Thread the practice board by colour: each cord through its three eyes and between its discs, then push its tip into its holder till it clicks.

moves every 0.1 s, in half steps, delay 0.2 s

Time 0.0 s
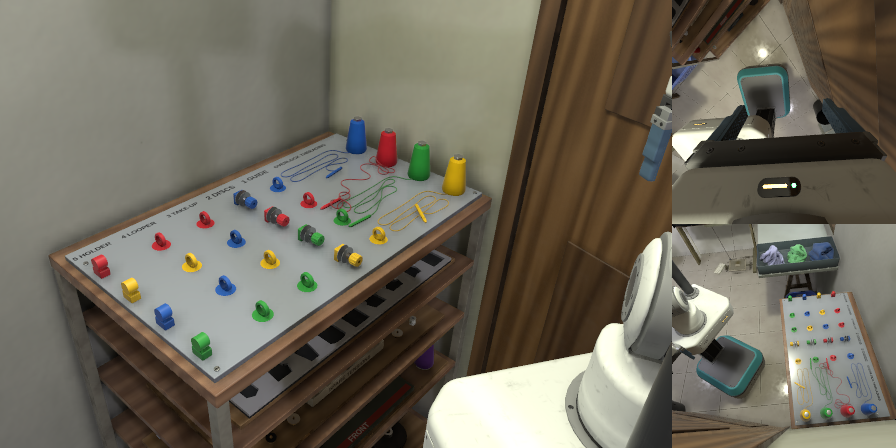C534 R622600429500600500597501526110e590494356

hold
B503500505
B512500519
B523501539
B533501558
R497500503 B539501573
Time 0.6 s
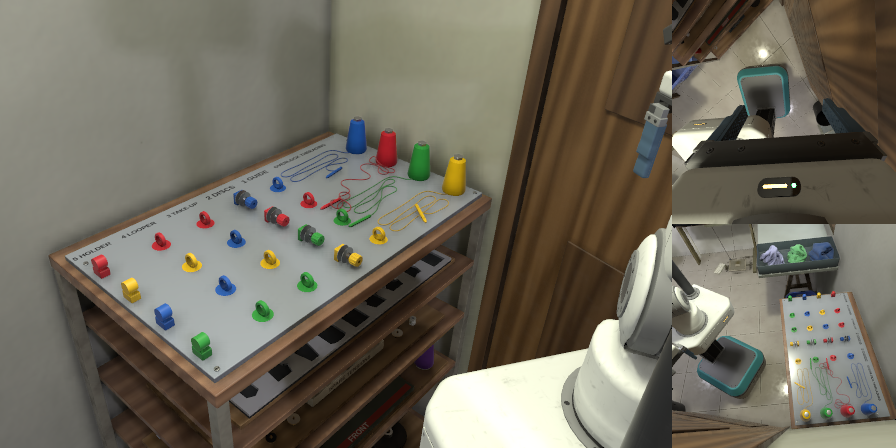C534 R618600434499600500596501529110e588494361

B542502583
B540502586
B533502581
B524503566
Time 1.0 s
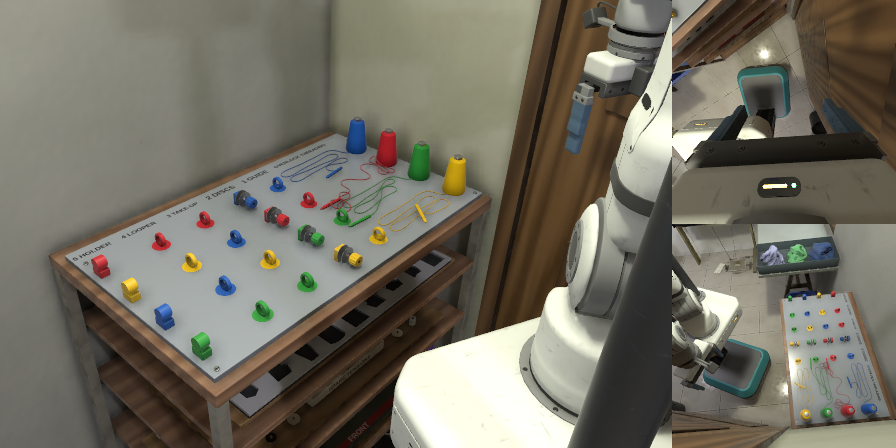C534 R597600454500600499590501543110e580494376

B512505540
R500500497
hold
R503498497
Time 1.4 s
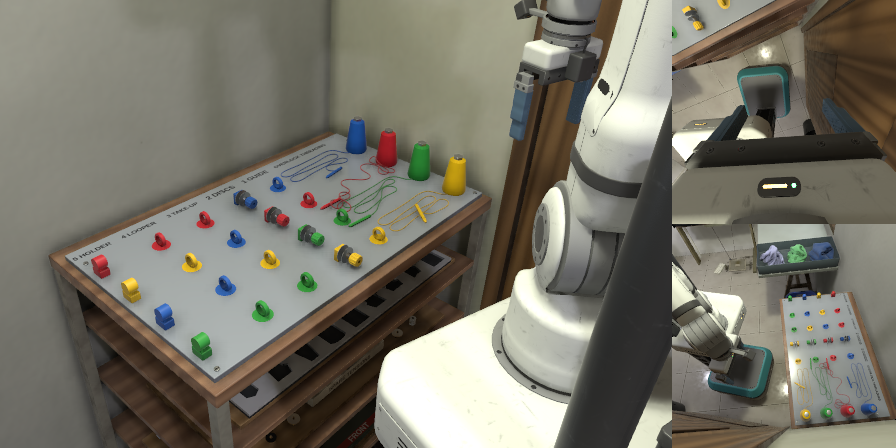C534 R585600461500600499585501553110e576494382

hold
R500502503
hold
hold
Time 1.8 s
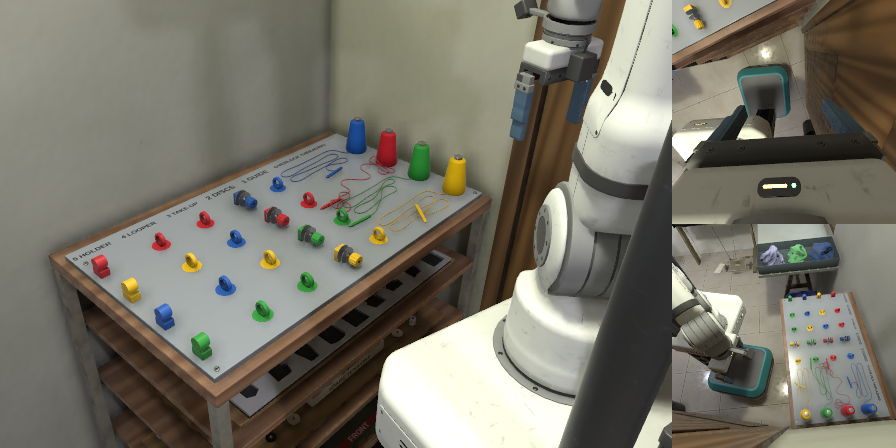C534 R585600461500600499585501553110e576494382

hold
R488508511500506500460 B500500500
R474520522500514500460
R452536539500524500460
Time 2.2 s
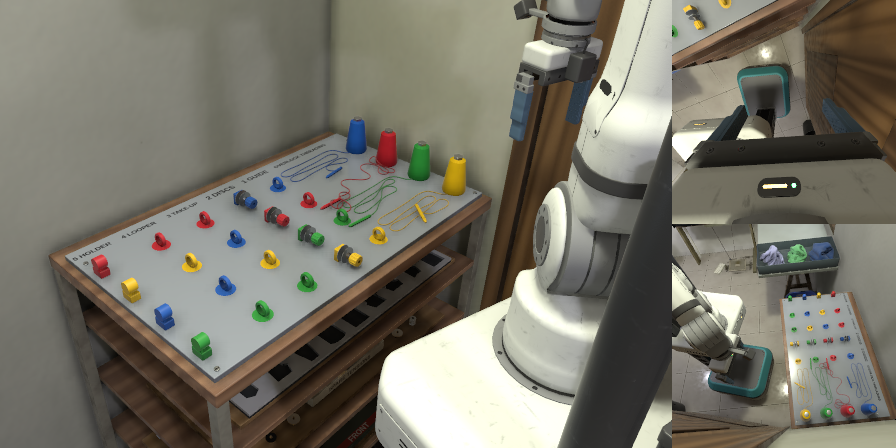C534 R584601461500600500586501552110e576494383

R437546550500532500460
R429552556501536501460
R424556560501538501460
R424554560501538501460
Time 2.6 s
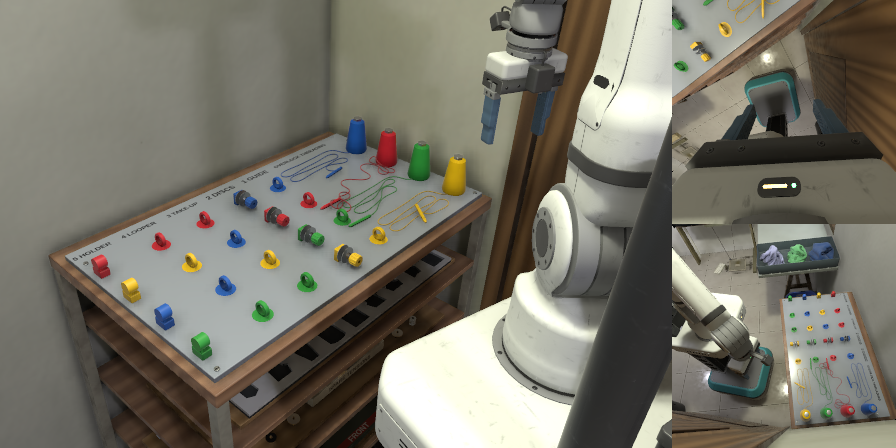C534 R572610471500600499595500532074e575495398

R426554561501538501460
R426556561501538501461
R424556560501538501500
R424554560501538501500
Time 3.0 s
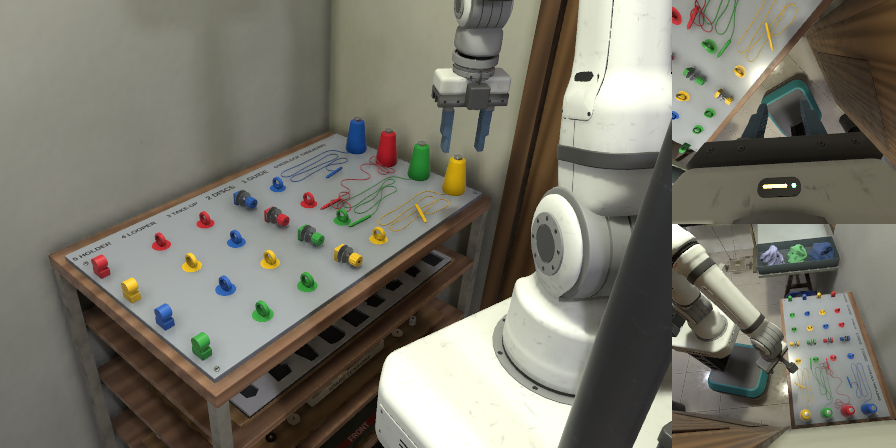C534 R556622484500600499600500504038e569501417

R424554560501538501500
R426556561501538501500
R426556561501538501500
R426554558500538500500
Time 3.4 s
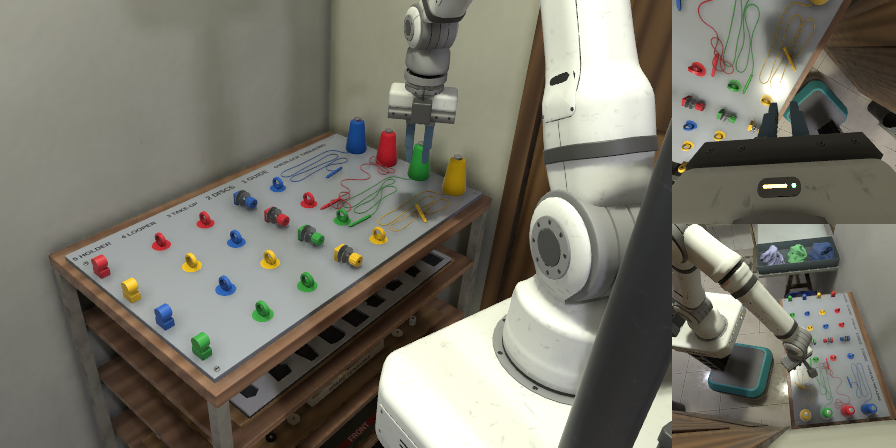C534 R540634496500600500597500476017e560510434

R426554558500538500500
R426554561501538501500
R427556560501538501500
R435562553501534501500
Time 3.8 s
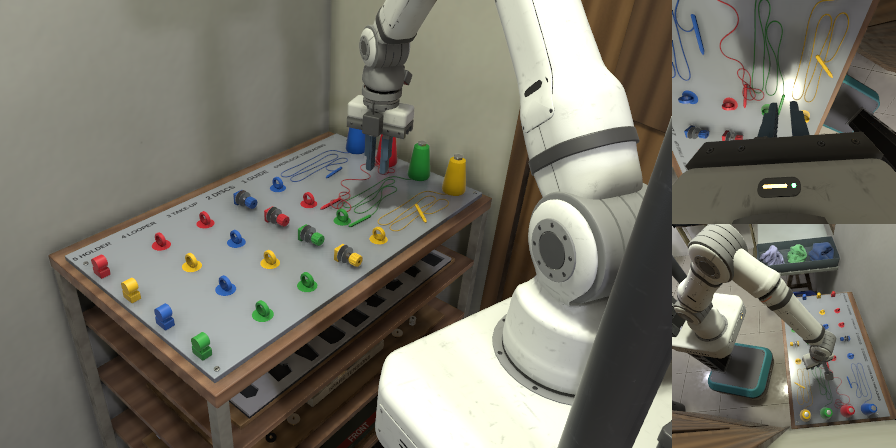C534 R524646509501600499586499450017e549523447

R443566545501528501500
R465558530501518501500
R485544514501508501500
R497524503
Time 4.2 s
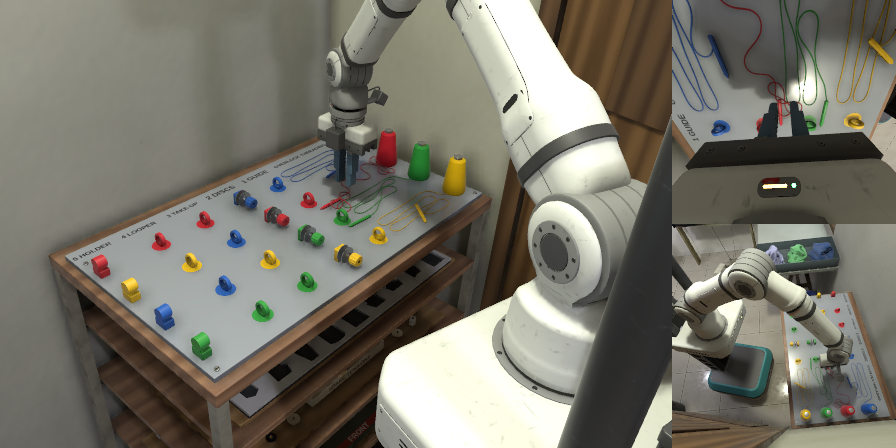C534 R512659518500600499574499433017e541538457

hold
hold
hold
hold
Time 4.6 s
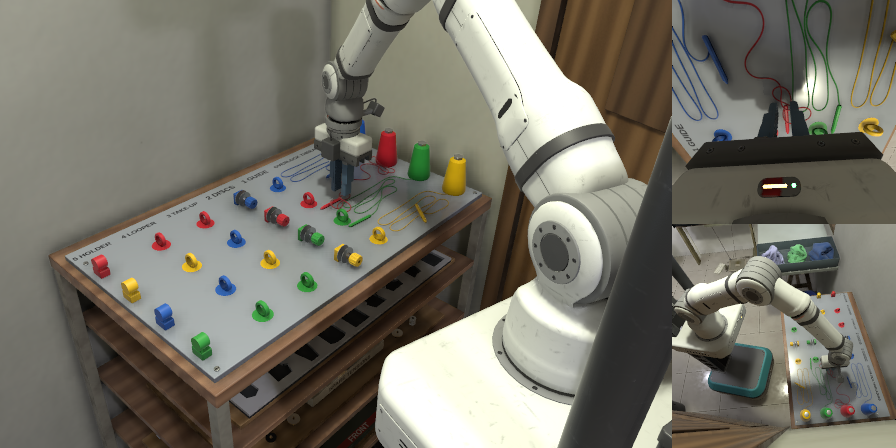C534 R511662519500600500574500432017e541540458

R471502466500502500497
R447506437500504500500
R454512447
R480516475
R496516496
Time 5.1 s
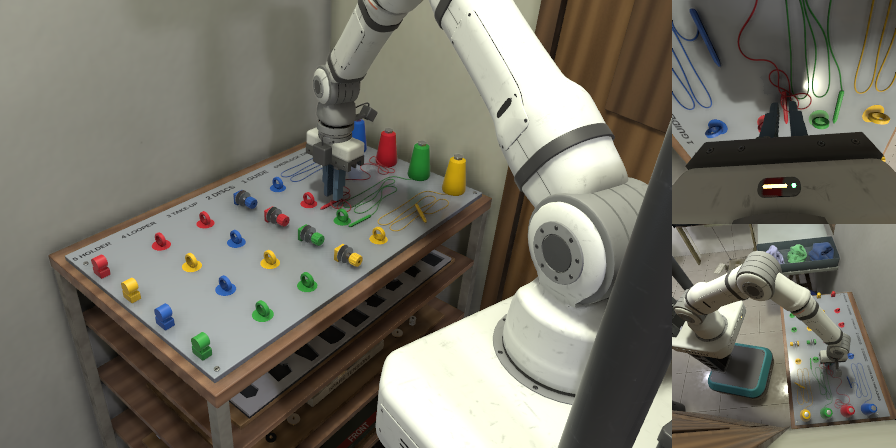C534 R504663510500600500573500431014e536538454

R499512499
hold
hold
R500500500500500500486
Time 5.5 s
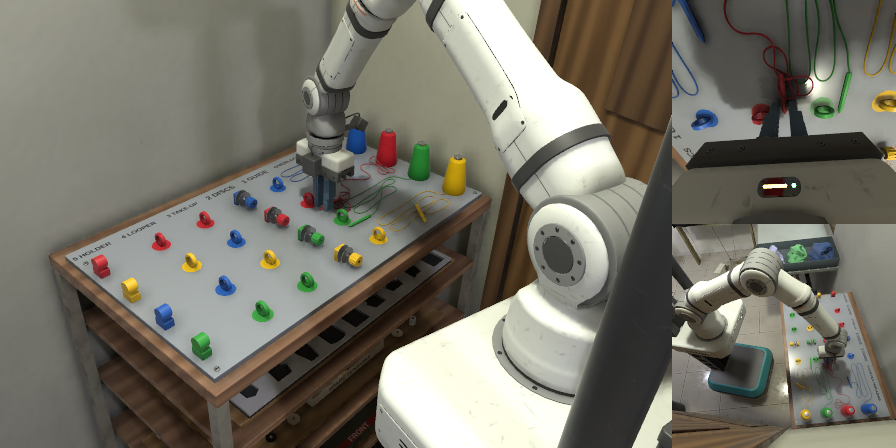C534 R503666509500600500572500431014e535540455

hold
hold
hold
hold
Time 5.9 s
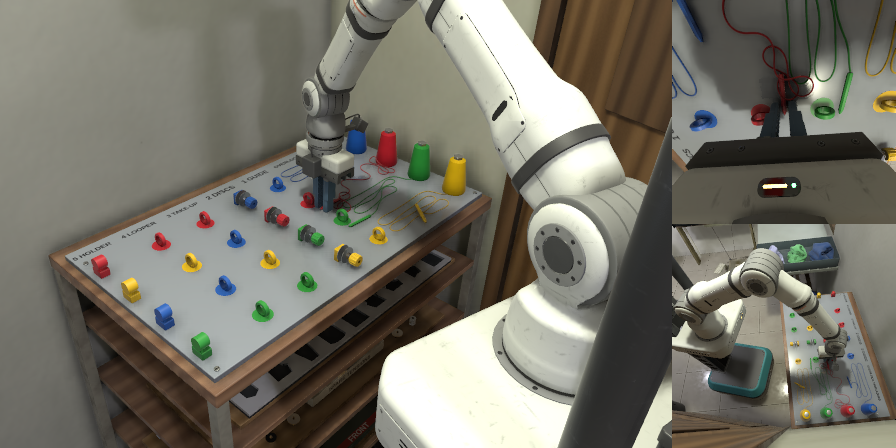C534 R503667509500600500572500431006e535540455

hold
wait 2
R493498490
R482496475
R468494456500498500500
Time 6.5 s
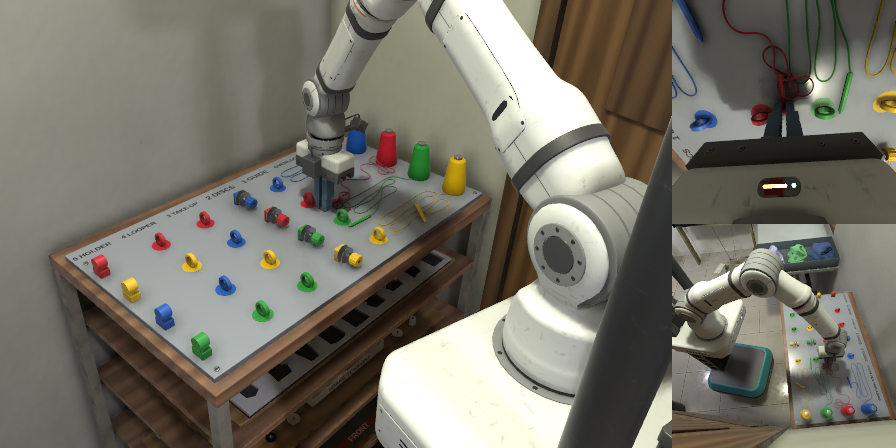C534 R503667508500600500572500431006e534539454

R458496446500496500500
R463500452
R476504468499498501511
R489504485
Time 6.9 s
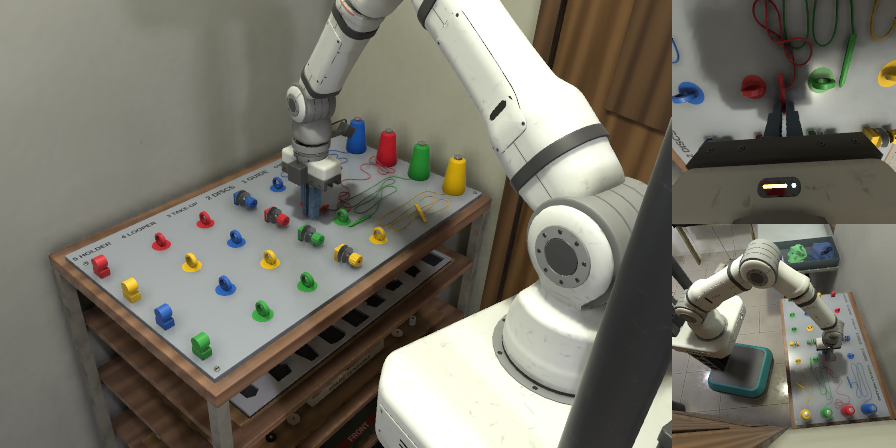C534 R495666499500600500574500432006e530537449

R496500496
R499498499500500500500
R501498501
R510498507
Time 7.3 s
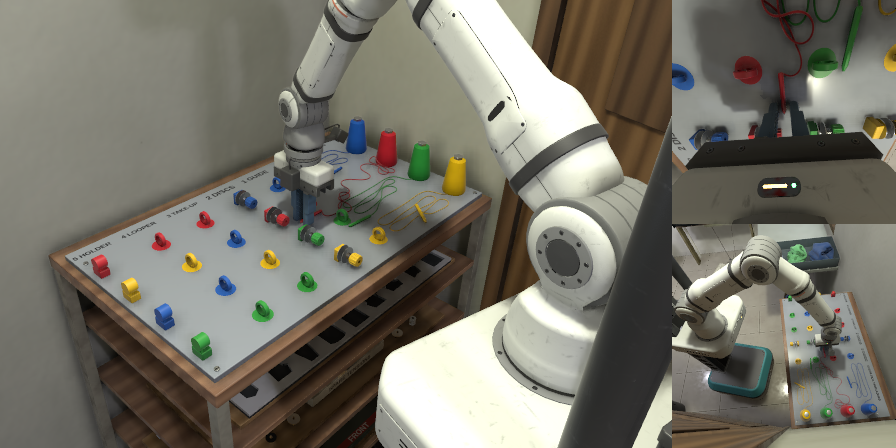C534 R493666497500600499574500433017e529537449

R516496518
R529494531
R538494541
R534496537
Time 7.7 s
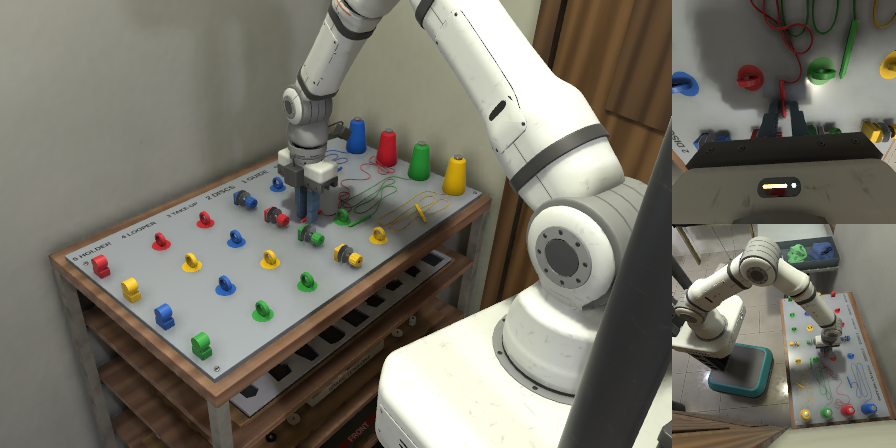C534 R497666500500600499574500433017e531537450

R522498523
R511500509
hold
hold
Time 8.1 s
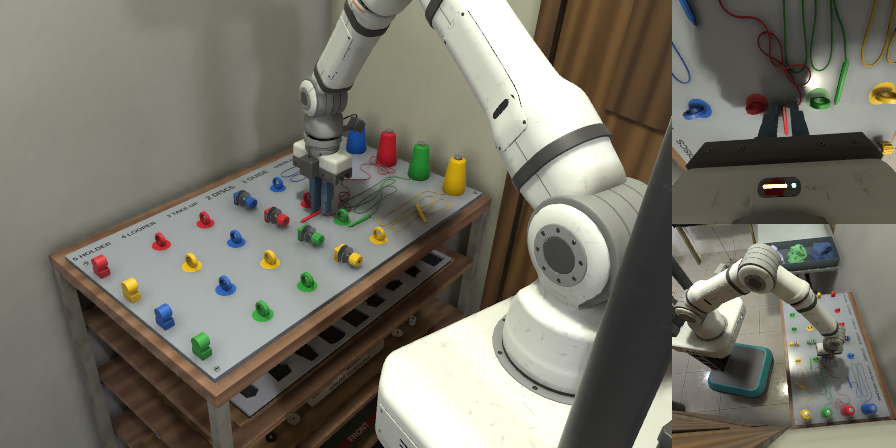C534 R502665506500600499574500433017e535538453

R500498500
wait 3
R499504501
R499508501500502500483
hold
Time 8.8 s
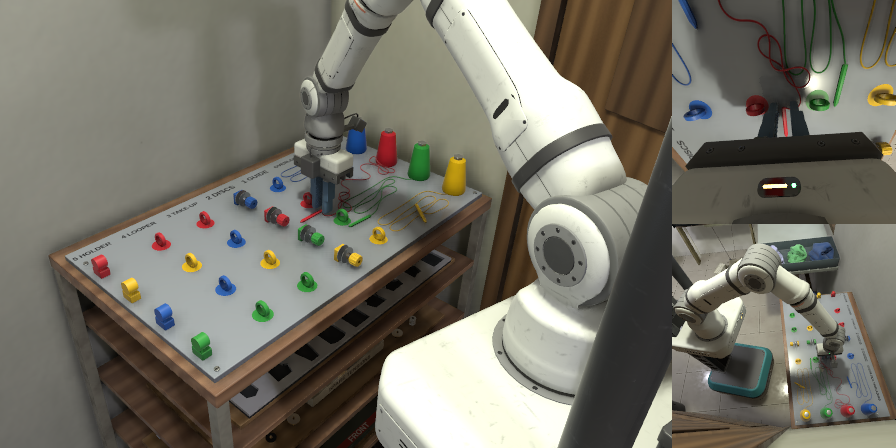C534 R502665506500600499574500433017e534538453

R500502500
hold
hold
hold
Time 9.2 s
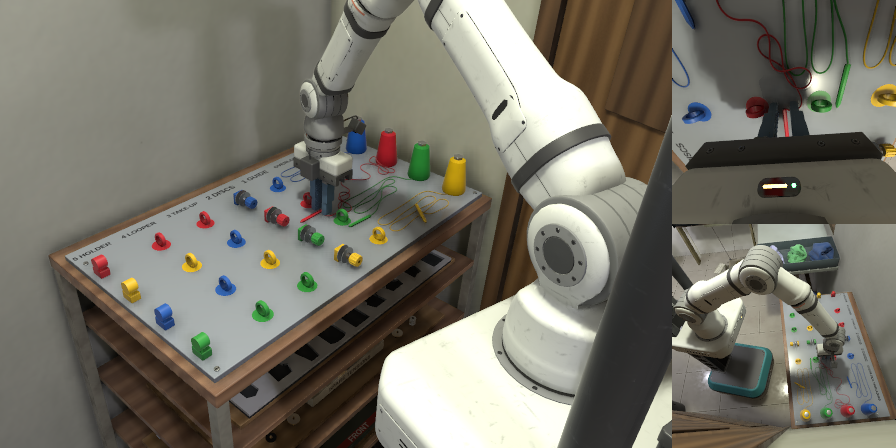C534 R502666506500600499573500432017e534538454

hold
hold
R500496500
R500482500
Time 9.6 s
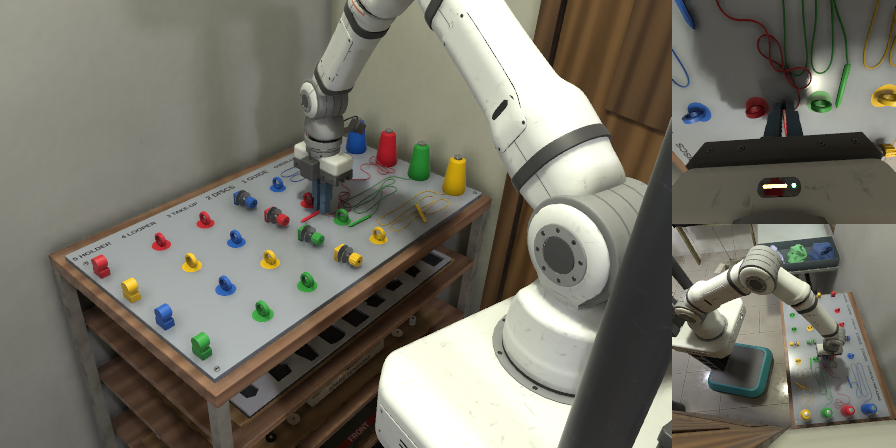C534 R502666506500600499573500432006e534538454

R501468501
R504460510
R506464521
R511478544
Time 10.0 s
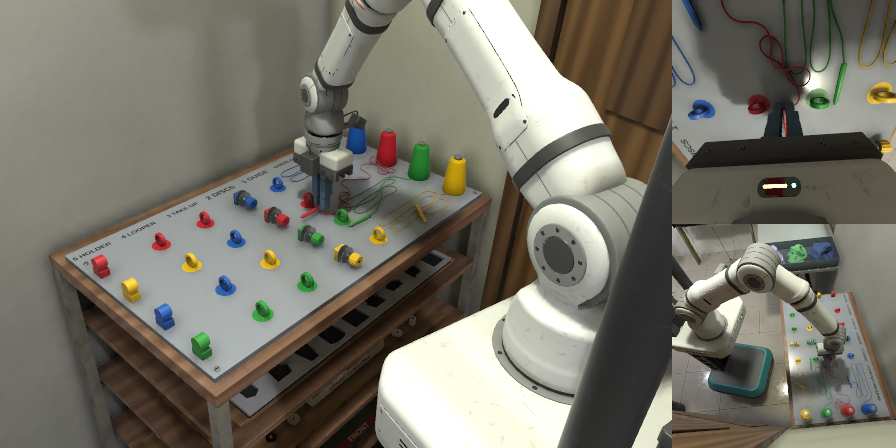C534 R502662507500600500573500432006e536535452

R519496564501500499500
R523512577
R520522577501498499500
R514528553
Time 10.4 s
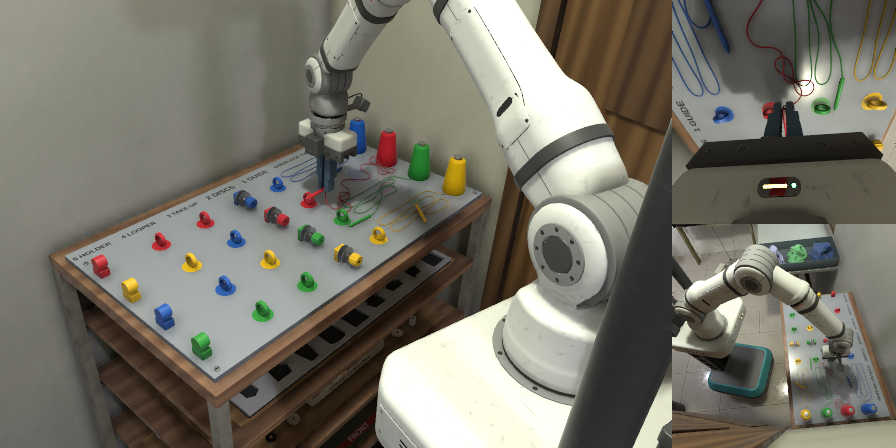C534 R505658517500600500573500432006e538540457

R508530523
R503520506
hold
hold
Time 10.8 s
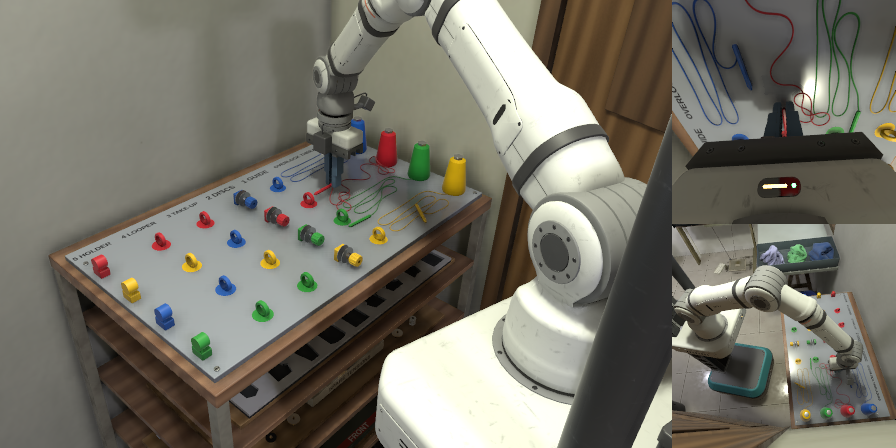C534 R508664527501600500574500433006e539547462

hold
hold
R490500490501500499500
R480502478
R467502465503500497500
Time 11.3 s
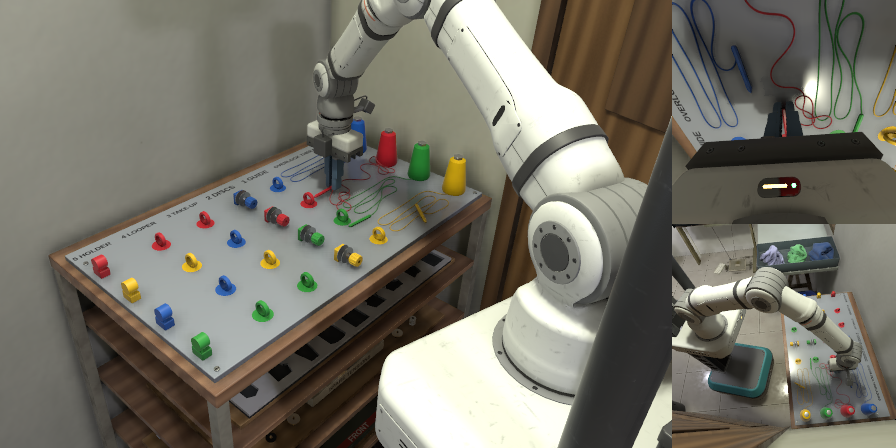C534 R507665526501600501574500433006e538547461

R462504459
R464502462501500499500
R474502472501500499500
R486502485
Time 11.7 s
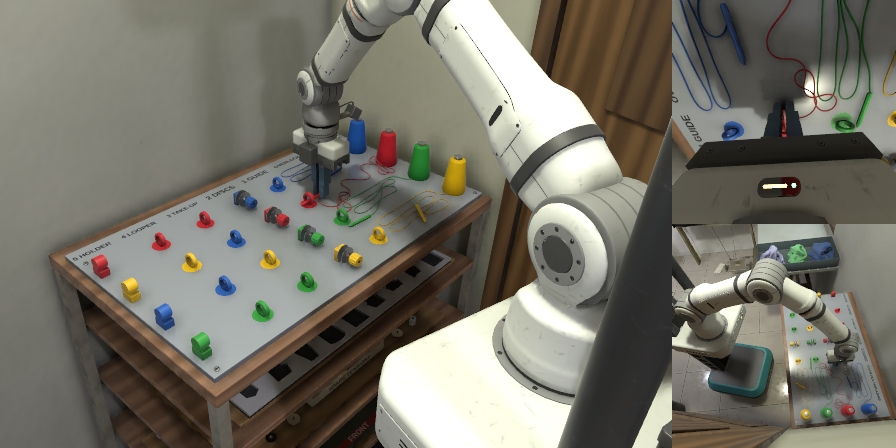C534 R500665518502600502574500433006e533545457

R493502493500500500529
hold
hold
hold
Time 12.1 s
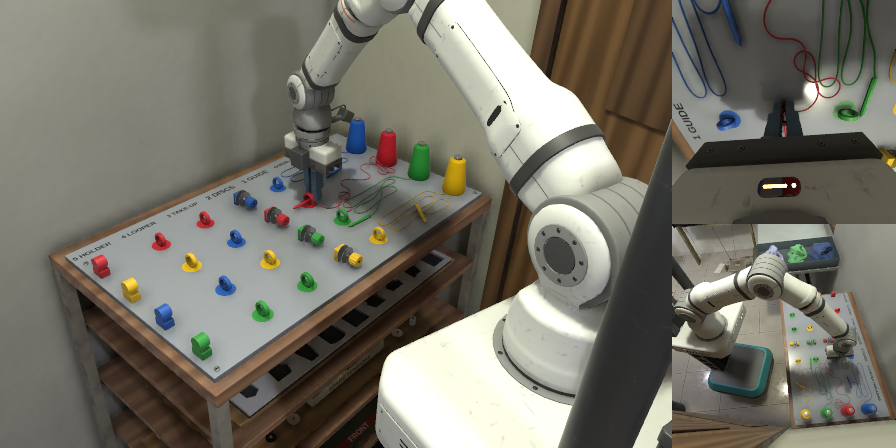C534 R498666516503600503574500433014e532544456

R501498499
hold
R499498499
R490500490499500501500
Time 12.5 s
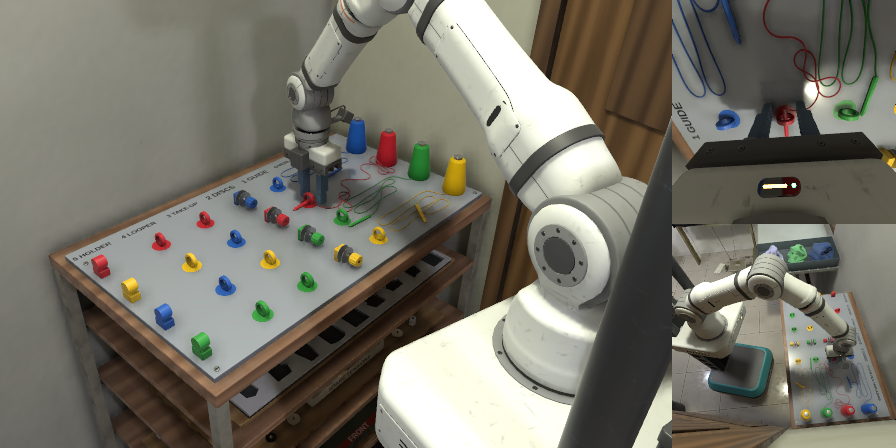C534 R498666516503600503574500433035e532544456

R481500480497500503500
R477500475496500504500
R478498477496500504500
R486500485
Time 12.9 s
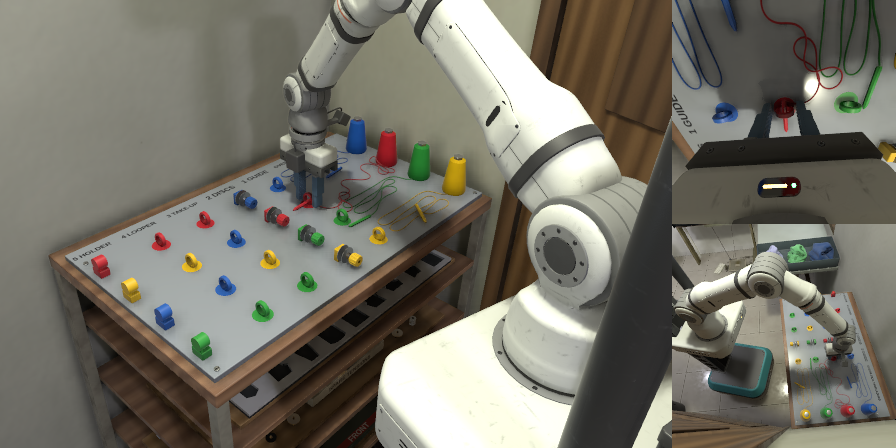C534 R494666513501600501574500433035e530544455

hold
R501500499
hold
hold
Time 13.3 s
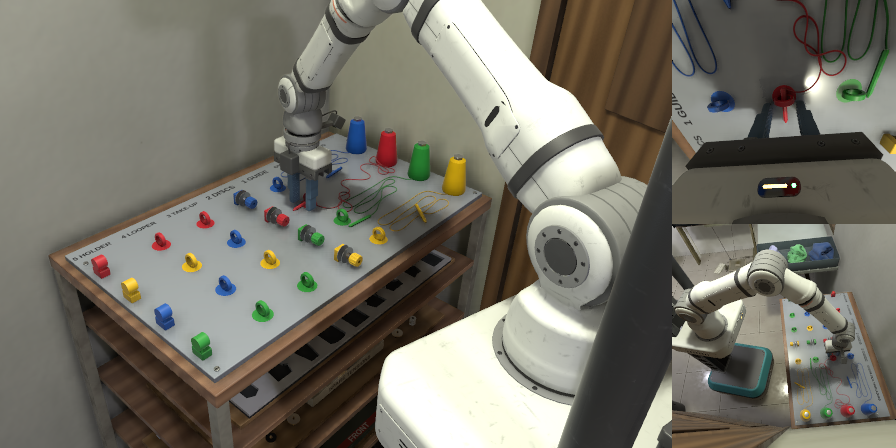C534 R493666511500600500574500433035e530543454

hold
R500502500500500500485
R501502499499502501465
R501502499
hold
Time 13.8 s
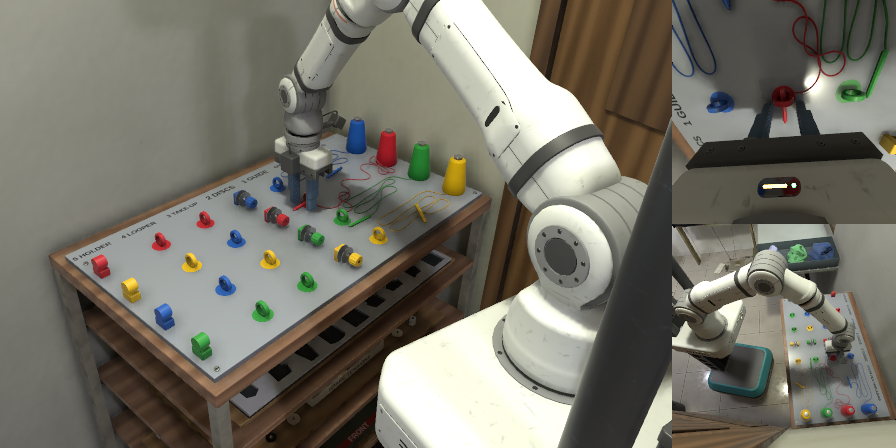C534 R493666511500600499574500432031e530544455

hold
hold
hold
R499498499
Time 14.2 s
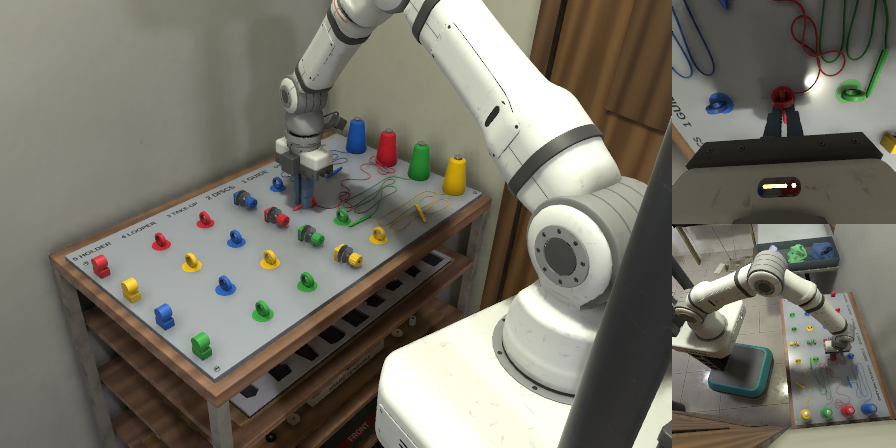C534 R493666511499600499573500432006e530544455

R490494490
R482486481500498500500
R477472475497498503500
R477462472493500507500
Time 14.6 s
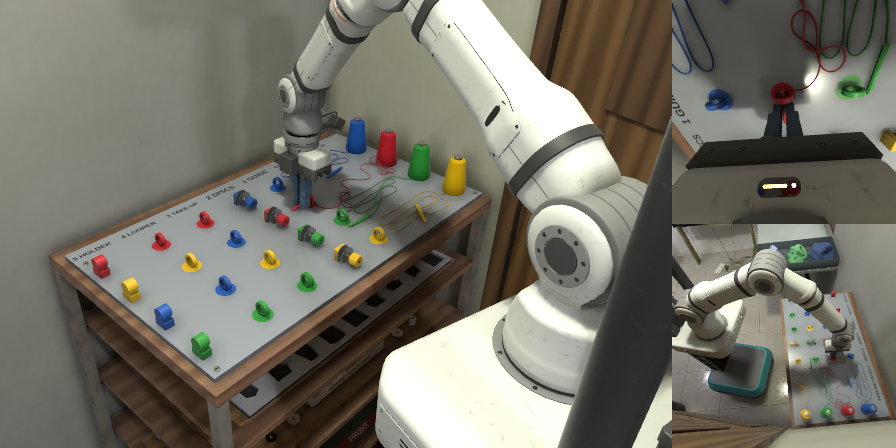C534 R491665509500600499574500432006e529542453

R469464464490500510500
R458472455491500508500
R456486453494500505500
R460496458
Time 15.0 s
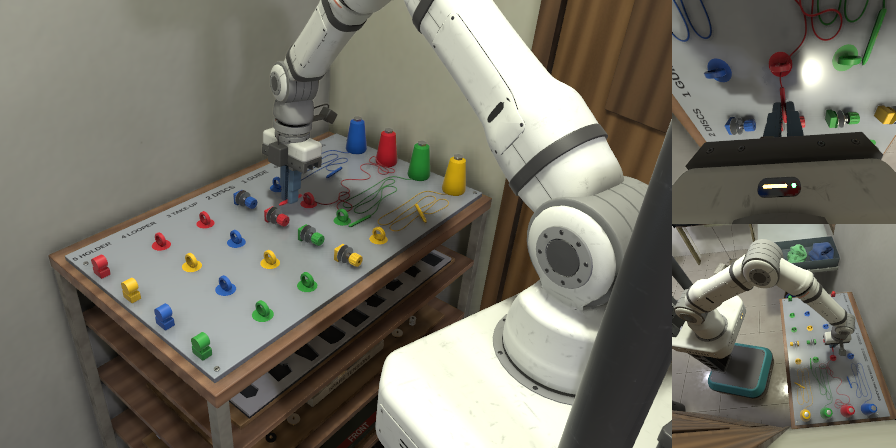C534 R484658501494600493574500433005e528537449

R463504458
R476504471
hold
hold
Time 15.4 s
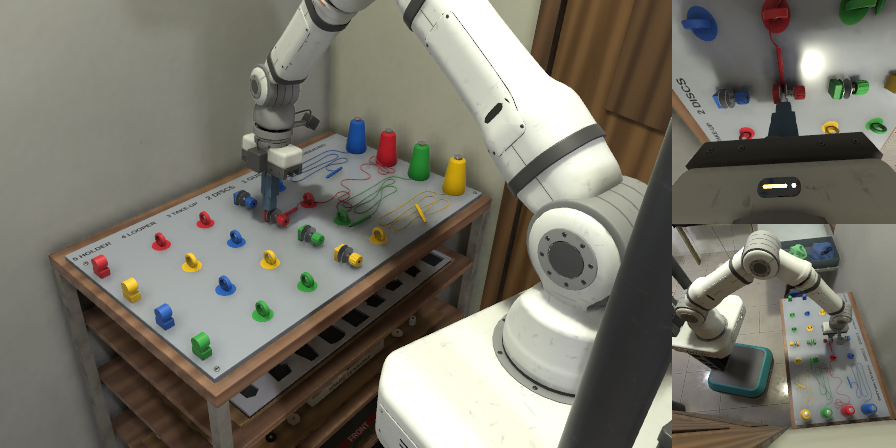C534 R477658492493599492574500433000e524536445

R510496510504500496517
R519496520507500493500
R538502541509500492500
R552514556509500492500
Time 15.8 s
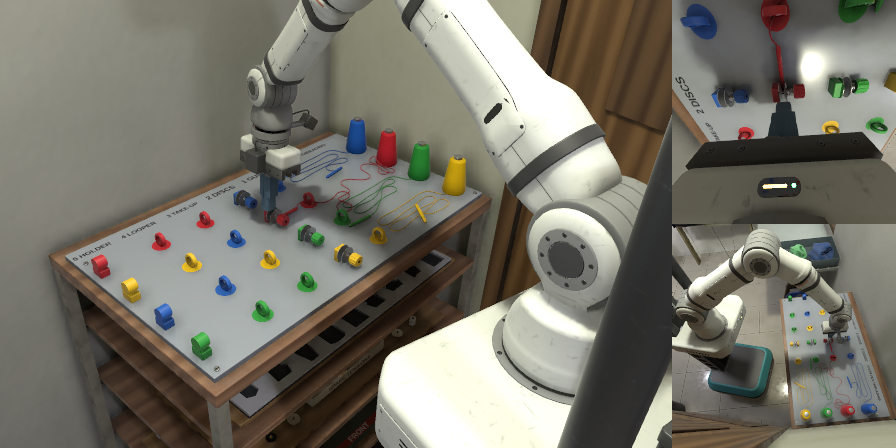C534 R479657495496600495574500433005e525536445

R542524545
R523530522
R510520507501500499500
hold
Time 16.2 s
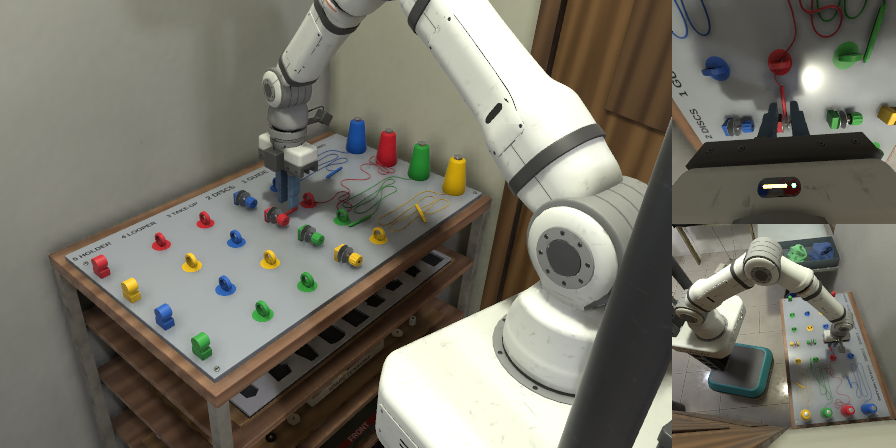C534 R487662503499600499574500433017e527539450

hold
hold
hold
R499506501500498500500
R497514503500496500500
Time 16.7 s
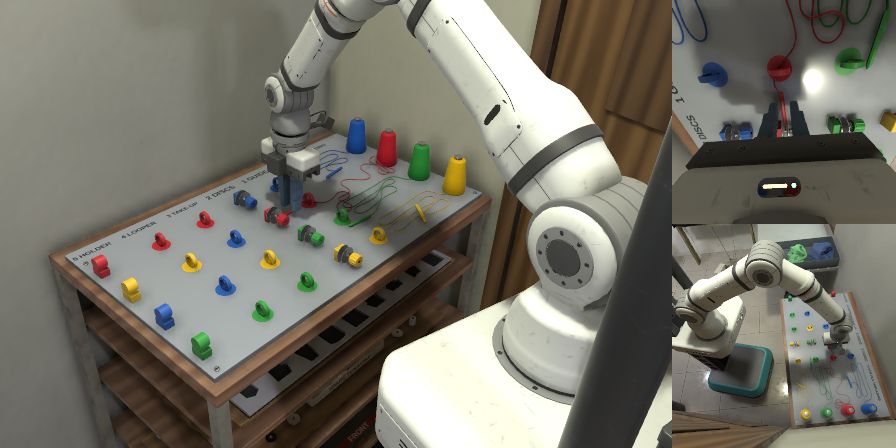C534 R487663504500600499574500433017e527540450

R499518501
R500514500
R501508499
hold
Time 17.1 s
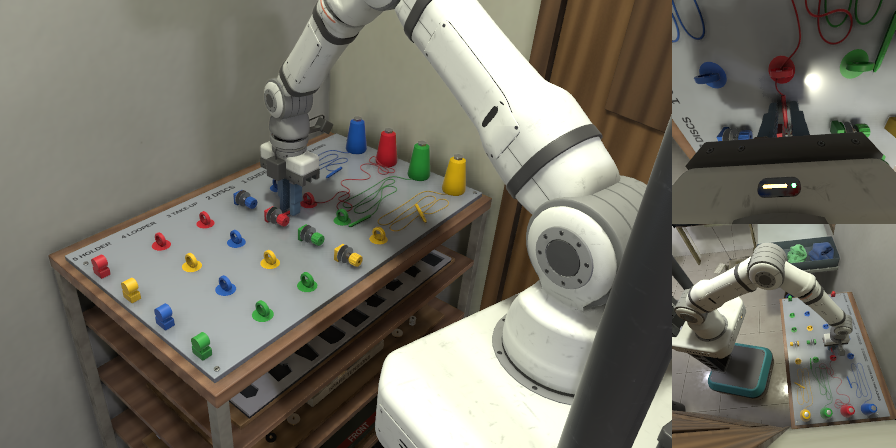C534 R487666504500600499575500434017e526542451

hold
R500498500500500500483
hold
hold
hold
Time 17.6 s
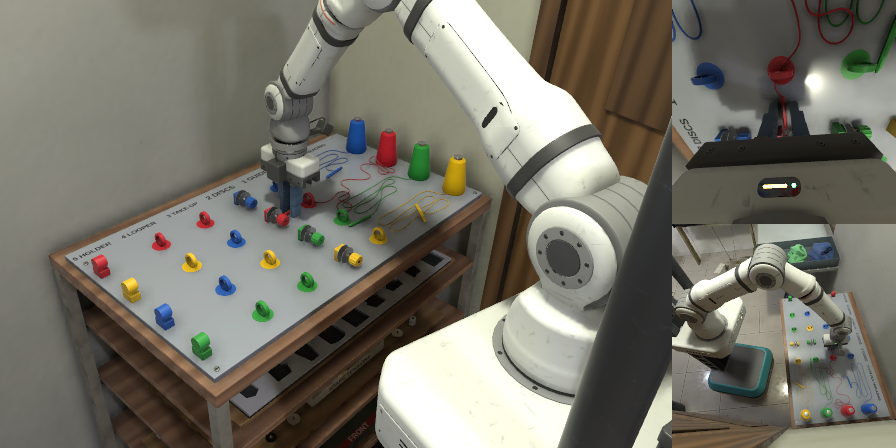C534 R487666504500600499575500434011e526542451

hold
hold
R505500506
R515498516500502500500
R518484519500504500500
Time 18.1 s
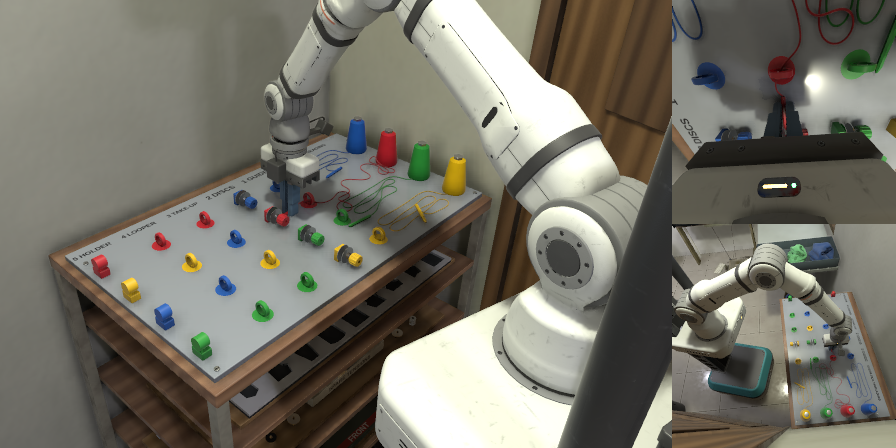C534 R487666504500600499575500434006e526542452

R512464510
R497456494
R480462478
R462476459501500499500
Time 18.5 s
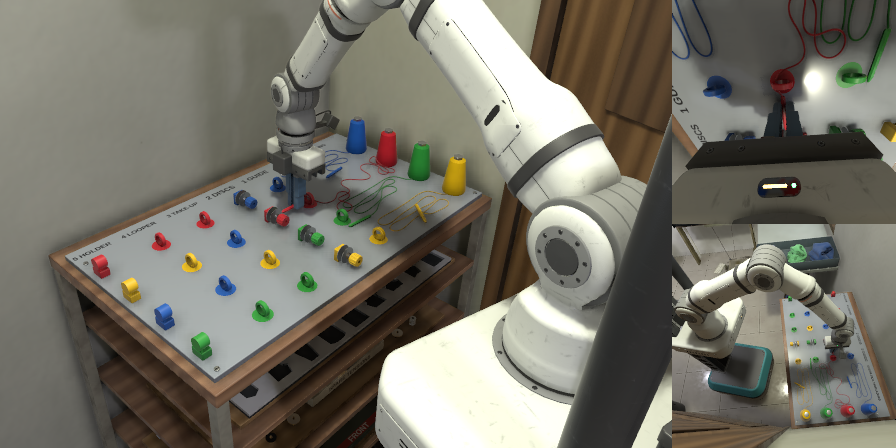C534 R490662507500600499574500432006e529539451

R445488442504500496500
R444500437
R452510449
R464520465500500500500
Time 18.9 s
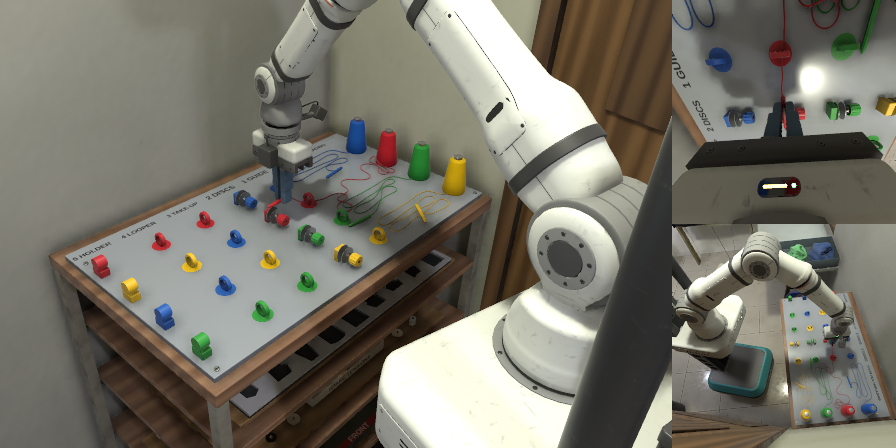C534 R481657497502600501574500433006e523536443

R470530474
R471530489
R470518509
R465504527
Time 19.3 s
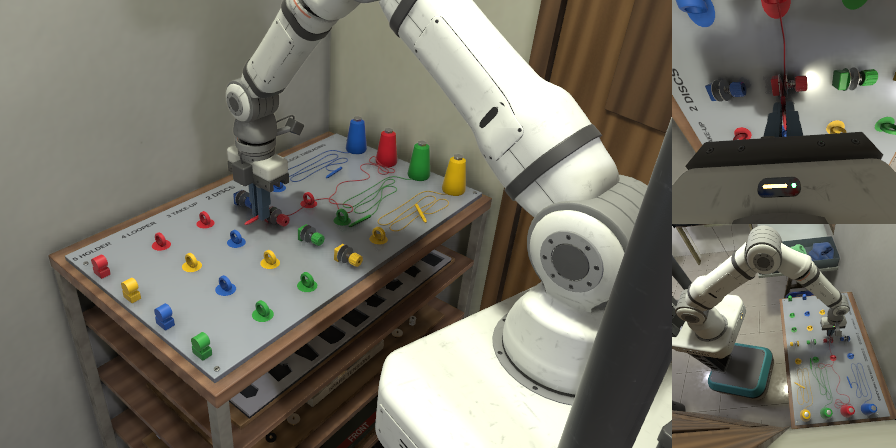C534 R473662490502600502574500433006e518539442

R459496535
R455496540
R452498545
R458504540
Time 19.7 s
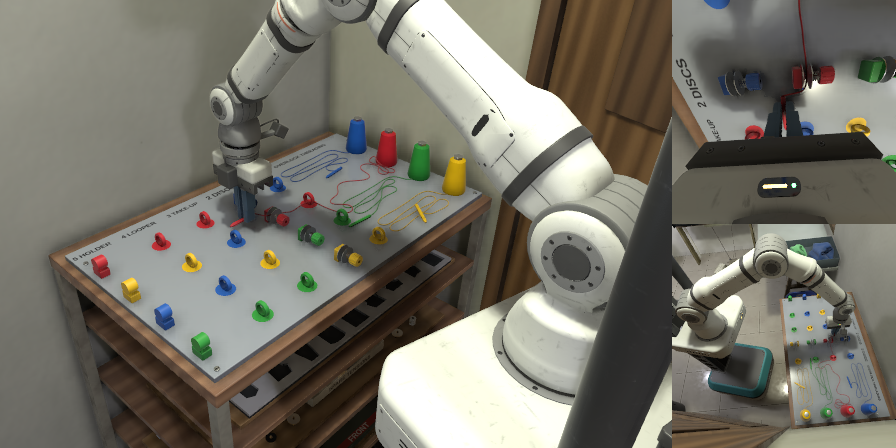C534 R465663496502600502574500433006e514547445

R471510527
R484508515
hold
hold
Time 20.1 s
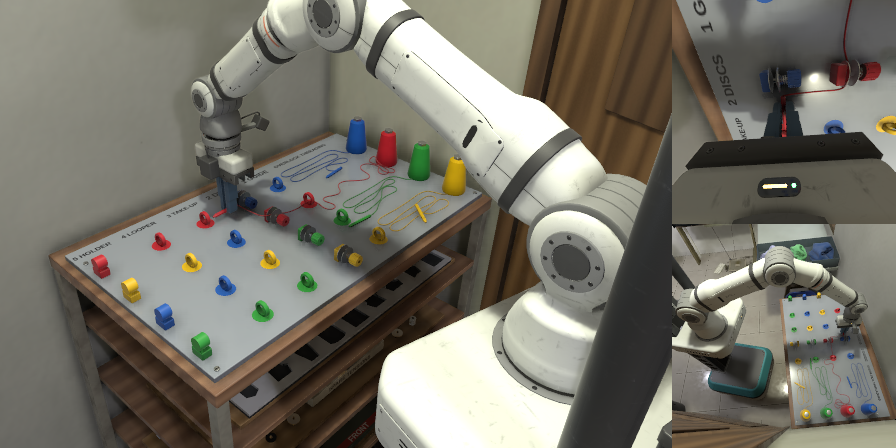C534 R457665503502600501574499433006e511556447

hold
hold
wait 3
R488502487
R475504474499500501500
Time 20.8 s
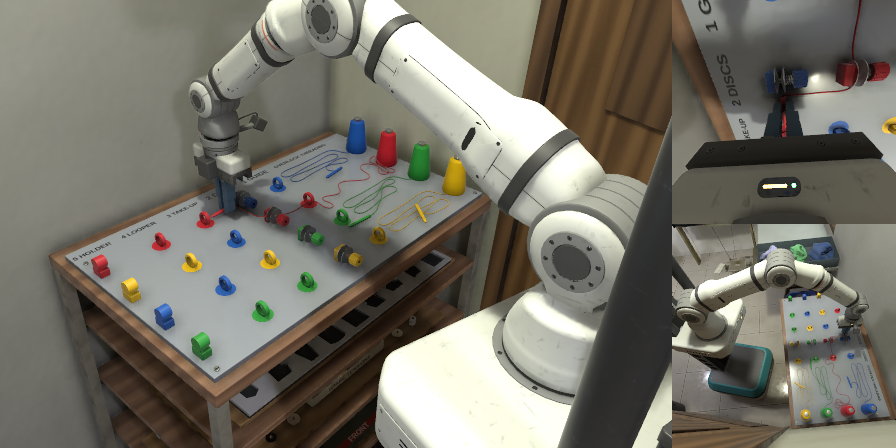C534 R456665503502600502574500433006e511556447

R470504468
R473502471
R481502480
R490502490499500501529
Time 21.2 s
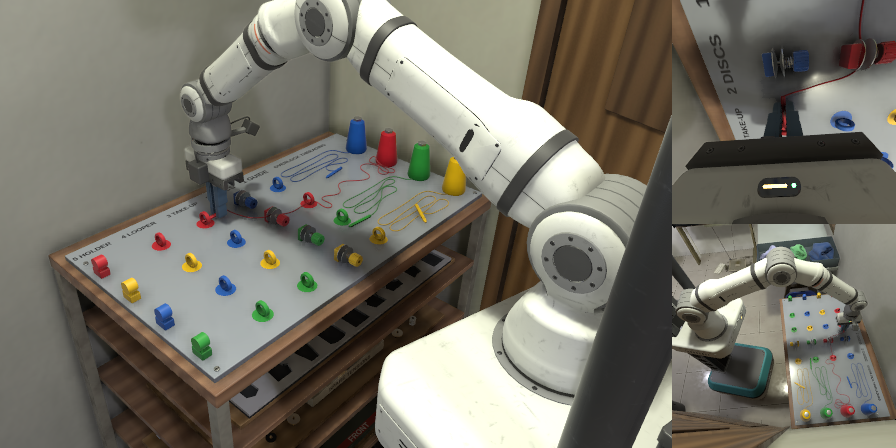C534 R452665498501600501574500433006e508556445

hold
hold
hold
hold
